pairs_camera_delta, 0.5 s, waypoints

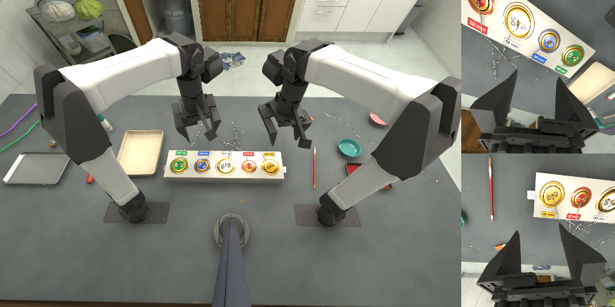R 165 -41 595, -1 50 86, -96 23 -14, 75. L -89 -51 596, -1 51 86, -96 24 -15, 75. Camera 629, 0 -51 -86

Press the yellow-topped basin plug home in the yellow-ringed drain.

done
